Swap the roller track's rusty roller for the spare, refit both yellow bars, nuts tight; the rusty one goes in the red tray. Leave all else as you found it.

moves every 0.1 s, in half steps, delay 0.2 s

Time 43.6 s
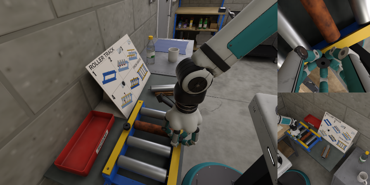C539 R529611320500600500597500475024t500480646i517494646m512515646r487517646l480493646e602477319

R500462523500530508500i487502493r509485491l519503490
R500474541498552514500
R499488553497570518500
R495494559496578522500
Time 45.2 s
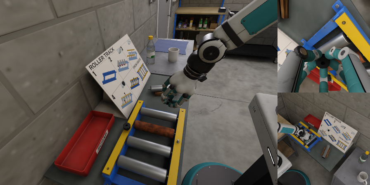C539 R527601358464592515449493414024t500480646i517494646m511515646r487517646l480492646e619475319

R534502546474576489500
R535502546476578490500i488501494l519504489
R535502546478580488500
R534502546478580488500
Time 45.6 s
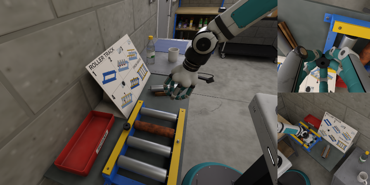C539 R534602369478597513408483465024t500480646i517494646m511515646r487517646l480492646e615475323

R534504546481578487500
R534506544483576487500
R531512541485572488500
R523536531490554489500
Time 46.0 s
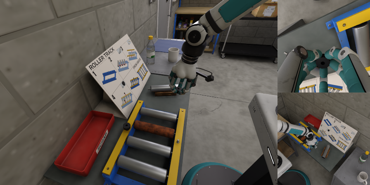C539 R541602377491599507402490518024t500480646i517494646m511514646r487517646l480493646e610476327

R516562519494534492500
R508576508497516497500
R503576503500506500500
R502562499
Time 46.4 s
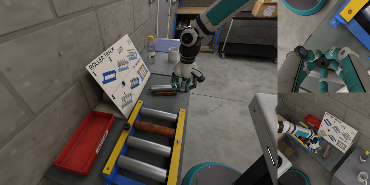C539 R546610384500600500417500556024t500480646i517494646m511514646r487517646l480493646e602478335

R502544499
R502530501
R502522501
R502510501
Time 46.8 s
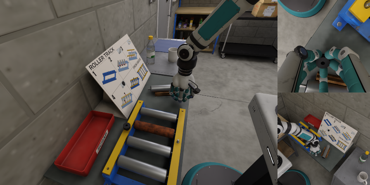C539 R546624384500600500419500559024t500480646i517494646m511514646r487517646l480493646e594482342

R502502499
hold
hold
hold
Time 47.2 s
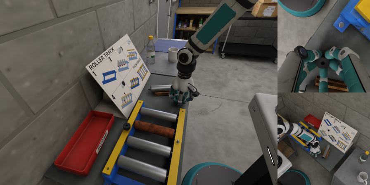C539 R546627384500600500419500559024t500480646i517494646m511514646r487517646l480493646e592483344

hold
hold
R502498499
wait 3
Rt500508496i494501497m494493495r505492495l510502495
R502496501t500499500i499500500m500499500r500499500l501500500
Ri501500500m500501500r500501500l499500500
R502496499m500501500r500501500
R502496499t500500499i501500499r500501499l500500499
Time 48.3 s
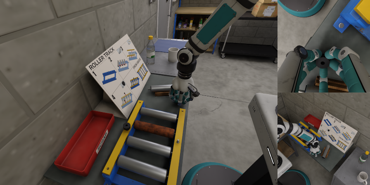C539 R546627384500600500419500559026t500478647i518493646m512515646r487518647l478492647e593483344

R502492501t500499499m501501499r499500499l500500499
R502478501t500495500i505498500m503504500r497503500l496498500
R502458501t500493500i507498501m505508500r496505500l493498500
R502430499i507498501m504506501l495499500
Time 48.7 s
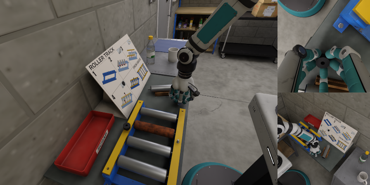C539 R546626384500600500419500559028t500478646i519493645m513516646r486519646l477492647e593483343

R499410498500502500500r499502500l498500500
R489412493503510505500
R475430485506522510500m500501500
R457456474508538517500i501500500
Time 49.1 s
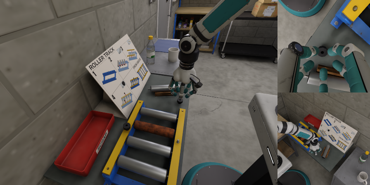C539 R546613384500600500419500559041t500471646i526491646m517522646r483523646l472491646e601479336

R443478466509552523500
R435490463507558531500
R431494462503560536500
R431494462498560539500
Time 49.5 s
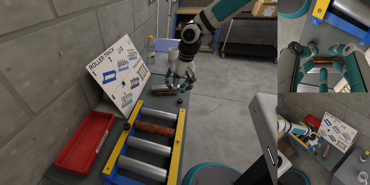C539 R537602379489599508438487578042t500471646i527491646m517523646r483523646l472491646e608476328

R431494462492558539500
R433494462486556540500
R434496460482554539500
R438498459477554531500
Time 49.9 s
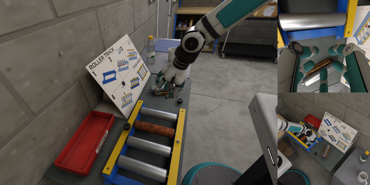C539 R521601371469594517483477596042t500471646i527491646m517523646r483523646l472491646e609476325

R440498460471554524500
R443500458466554512500
R448502455462552503500
R452502454463554492500
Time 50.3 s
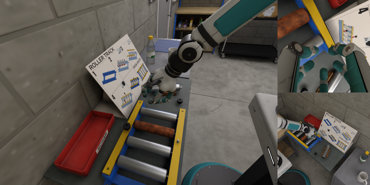C539 R507600362456588518527494596042t500471646i527491646m517523646r483523646l472491646e605476325

R456502454463556484500
R456502454466558479500
R456502454471558476500
R456502454475558475500
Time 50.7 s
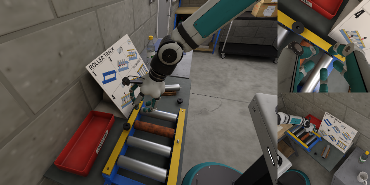C539 R496601352466593510563515576042t500471646i527491646m517523646r483523646l472491646e595479326

R460502455480558474500
R465502460488552476500
R471502468493544480500
R479502476495532486500
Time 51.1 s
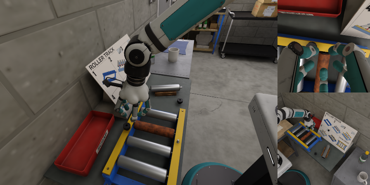C539 R486602340489599502594509534042t500471646i527491646m517523646r483523646l472491646e577487325

R487500486496522491500
R495498495
hold
R502498501500500500500
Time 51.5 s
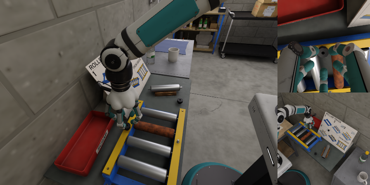C539 R482603336499600500599500513042t500471646i527491646m517523646r483523646l472491646e571490325

hold
hold
R504512501t500501500i499500500m500499500l501501500
R506526502t500502500i496501499m498497499r502498499l503501499
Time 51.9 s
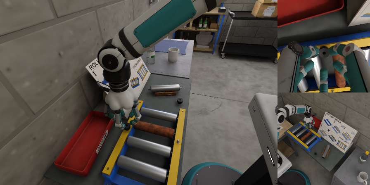C539 R481603336500600500599500512042t500471646i527491646m517523646r483523646l472491646e570491325

R506536502t500507497i489504495m493490495r507491495l511504495
R504536501t500501500i499500500m499499500r500499500l501500500
R504530501t500498501i504499502m502503502r498502502l497499502
R504522501t500497502
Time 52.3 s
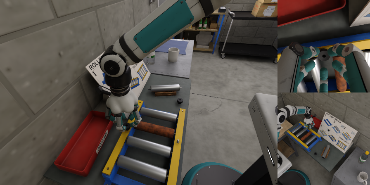C539 R482609336500600500599500512031t500475645i521493644m513518644r487519644l478493644e568493325

Ri503499501m502503501
hold
R502498501
hold
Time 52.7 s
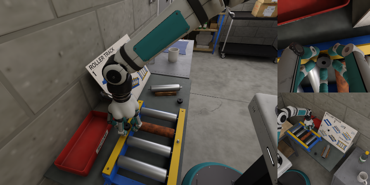C539 R482613336500600500599500512039t500472647i526491647m516522647r484522647l474491647e566494325

Rt500502500i498500500m499499500r501499500l502501500
Rt500505500i495502500m497496500r503496500l506502500
Rt500508500i492503500m495493500r505493500l509503500
Rt500505500i495502500r503496500l506502500
Rt500505500i495502500m497495500r503496500l506502500
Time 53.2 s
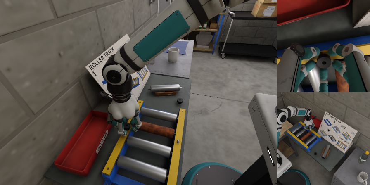C539 R482613335500600500599500512034t500476647i524492647m515521647r485520647l477493647e566494325

Rt500504499i495501498m497496498r503496498l505502498
Rt500511494i485505491m491487491r509488492l515505491
Rt500514492i480506488m488483488r512484489l520506487
R503498503500494500500i481506489
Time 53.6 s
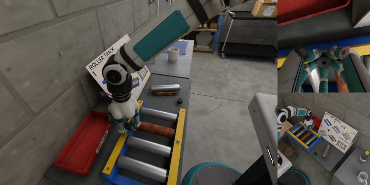C539 R482613335500600500599500512026t500479647i520494647m513517647r488516647l481494648e566494325

R504496501500456500500l519505489
R502496501500416500500r511486490
R502496501500398500500t500515491i479506487m487482487r513484488l521507487
R501496502500396500500t500517490i476507485m485479484r515481485l524508484
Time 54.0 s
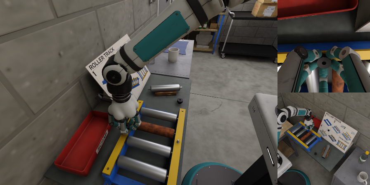C539 R482613335500600500591500542024t500480646i519494646m512517646r488515646l482494647e566494325

R501496502498394499500t500518489i475507484m485478483r516481484l525508483
R501496502498394501500
R502496501499394502500i475506484
R502496501500394500500
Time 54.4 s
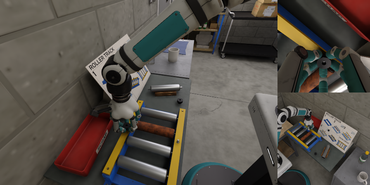C539 R482613336501600500543500590023t500480646i519495646m512517646r488515646l482494646e566494325

R502496501500394500500
R502496501500394500500
R502496501500394500500
R502496501500394500500
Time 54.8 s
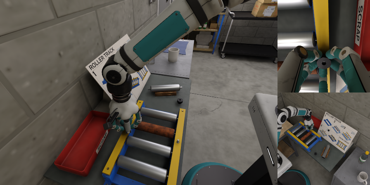C539 R482613336500600500457500590023t500480646i519495646m512517646r488515646l482494646e566494325

R502496501499394502500
R502496501500394500500r518482485l525509483
R502496501500394500500
R502496501500394500500
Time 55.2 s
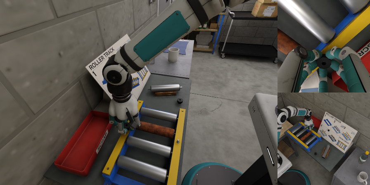C539 R482613336500600500409500542023t500480646i519495646m512516646r488515646l482494646e566494325

R502496501500396500500
R502496501500394500500
R502496499500394500500m484479484l526506483
R502496499500394500500
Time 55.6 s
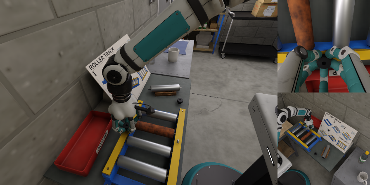C539 R482613336500600501406500466023t500480646i519493646m513516646r489516646l482495646e566494325

R502496501500394500500
R504496501500394500500r515481485
R504496501500394500500
R504496501500394500500
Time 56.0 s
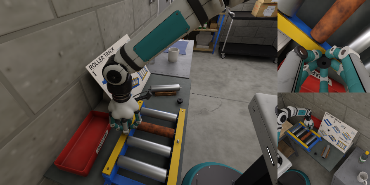C539 R482613336500600500458500409023t500480646i519493646m513516646r489516646l482495646e566494325

R504496501500394500500
R504496501500394500500
R504494501500396500500i476509485m483480484l526505483
R504496501500396500500
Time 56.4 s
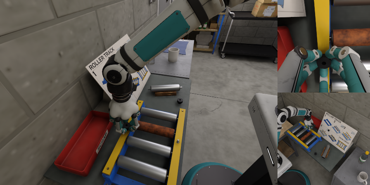C539 R482613336500600500535500406023t500480646i519493646m512516646r489515646l482495646e567494325

R504496501500394500500
R504494501500420500500
R504496501500464500500i475505484m486478484r518483485l525509483
hold
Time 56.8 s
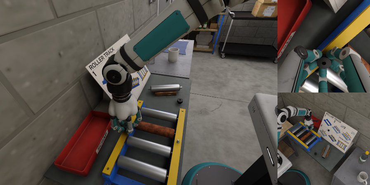C539 R482613336500600500592500461023t500480646i519496646m510517646r487514646l483492646e567494325

Ri474503485r519484485l525511483
Rt500515491i478504487m489480487r516485487l521510486
Rt500508496i489502494m494490494r508493494l511505494
R504496501500502500500t500501500i500501500m499500500r500499500l500499500
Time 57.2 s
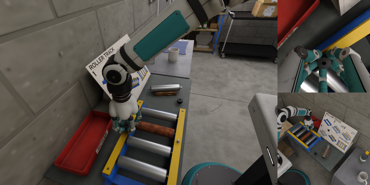C539 R482613336500600500593500464023t500480646i519495646m511517646r487514646l482493646e567494325

R504496501500506500500t500499500m500501500r499500500
R502496501500508500500i500501500l500499500
R502498501500532500500t500500499i500500499m500500499r500500499l500500499
R502498501500568500500t500500499i501500499m500501499r499501499l499499499
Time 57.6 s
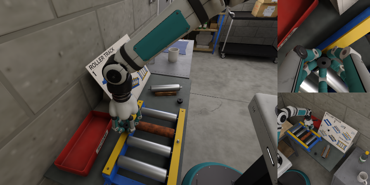C539 R482613336500600500592500461028t500478647i521495647m512519647r486515646l480492647e567494325

R503498503499592502500t500498499i503500499m501502499r498503499l498499499
R503498503499602502500m501502500
R502496501500604500500i502500500r499502500
R502498501500606500500t500499501i501499501m501501501r500502501l497500501
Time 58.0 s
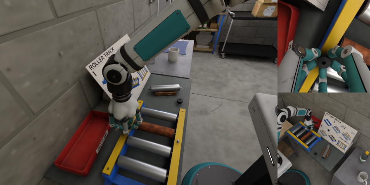C539 R482613336499600500561500421030t500477646i523495646m512520646r484517645l479491646e567494325

R502498501500606500500i500498501m502500501r501502501
R504498501498606499500l498501500
R504498501498606499500m501500500
R501498502500606500500t500499500i500499500
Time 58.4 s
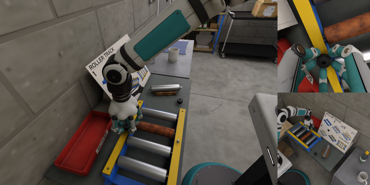C539 R482613336500600500487500401034t500475647i525493647m514521647r484520646l477491647e567494325

R501498502500606500500
R502498501500606500500
R504498501500606500500
R502498501500606500500
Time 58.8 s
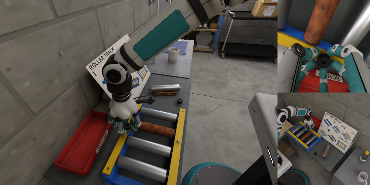C539 R482613336500600500414500448035t500474647i524492647m515521647r485520646l476492646e567494325

R502498501500606500500
R502498501500606500500
R504498501500604500500
R503496503500604500500
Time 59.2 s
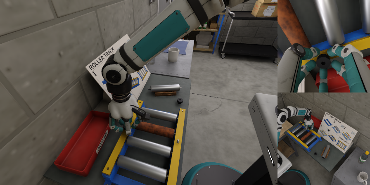C539 R482613335500600500403500525035t500474647i524492647m515521647r485520646l476492646e566494325

R503496503499606502500
R502498501499606502500
R502498501500606500500
R502498501500606500500
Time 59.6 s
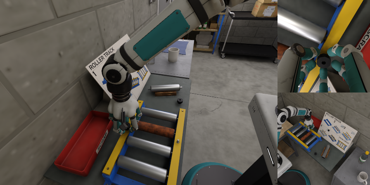C539 R482613336500600500449500586035t500474647i524492647m515521647r485520646l476492646e567494325

R504498501500606500500
R504498501500606500500
R501498502500606500500
R501498502500582500500
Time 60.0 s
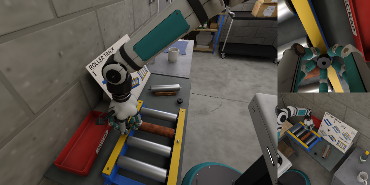C539 R482613335501600500516500599035t500474647i524492647m515521647r485520646l476492646e566494325

R504498501499540502500
hold
R502498501500500500500
hold
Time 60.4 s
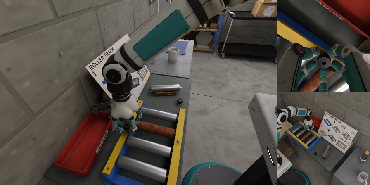C539 R482613336500600500559500581035t500474647i524492647m515521647r485520646l476492646e566494325

hold
R504496501500498500500t500503500i496501500m498497500r502498500l503501500
R504496501500496500500t500505500i495502500m497496500r503497500l504501500
R504498501499494502500t500505500i494502500m497496500r503497500
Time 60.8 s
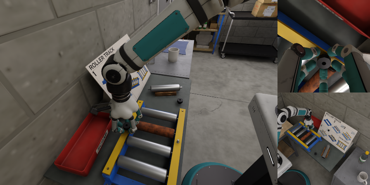C539 R482613336501600500559500581034t500475647i524492647m514520647r485520646l477492646e566494325

R501498502499486502500t500505500i494502500m497495500r503497500l504502500
R502498501500454500500t500501500i499500499m500500499r503496500l504502500
R504500501500420500500t500503498i495501497m498496497r502497498l503501498
R504500501500402500500t500508496i488503494m494489494r506492495l510503495
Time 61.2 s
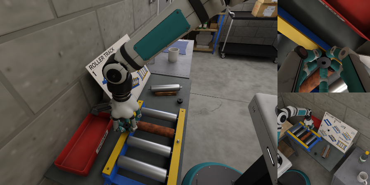C539 R482613336500600500551500586027t500479647i520494648m512518648r487517647l479493647e567494325

R502498501500396500500t500512494i481505490m490484491r510487491l515505491
R502498501500394500500t500513493i480506489m489483490r511486490l517506490
R502498501500394500500
R504496501500394500500
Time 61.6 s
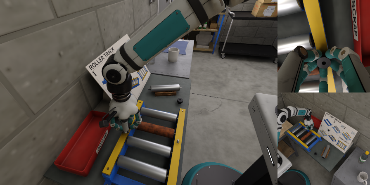C539 R482613336500600500471500596024t500480646i518494647m511517646r488516646l481494646e566494325

R504496501500394500500
R502496501500394500500i482506490
R502496501500394500500
R502496501500394500500
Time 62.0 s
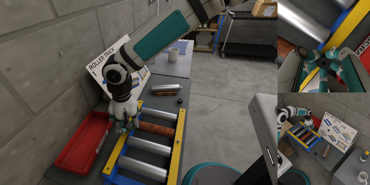C539 R482613336500600500411500546024t500480646i518494647m511517646r488516646l481494646e567494325

R502496501500394500500
R502496501500394500500
R502496501500394500500
R502496501500394500500
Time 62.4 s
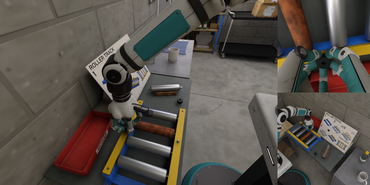C539 R482613336500600500405500470024t500480646i518494647m511517646r487516646l481494646e567494325

R502496501500394500500
R502496501500394500500m491484490r512487490
R502496501500394500500
R502496501499394502500
